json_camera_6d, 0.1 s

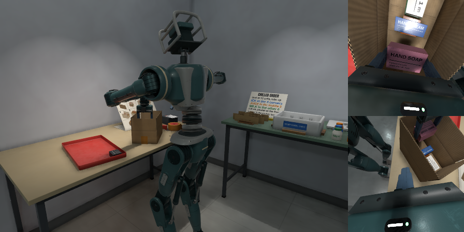R -18 -64 1614, -44 84 -31, -88 -32 36, 0. L -212 40 1522, 0 97 24, 100 2 -8, 85. Base. Camera 552, 0 -97 -24
{"right": {"position": [-0.018, -0.064, 1.614], "rotation": [-0.201, -0.429, -0.881, -0.878, -0.320, 0.356], "gripper": 0.000}, "left": {"position": [-0.212, 0.040, 1.522], "rotation": [0.083, -0.236, 0.968, 0.997, 0.017, -0.082], "gripper": 0.085}, "base": [0.000, 0.000, 0.000]}

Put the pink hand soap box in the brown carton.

{"right": {"position": [-0.017, -0.064, 1.614], "rotation": [-0.200, -0.430, -0.880, -0.878, -0.320, 0.356], "gripper": 0.000}, "left": {"position": [-0.212, 0.099, 1.537], "rotation": [0.083, -0.235, 0.968, 0.997, 0.025, -0.080], "gripper": 0.074}, "base": [0.000, 0.000, 0.000]}
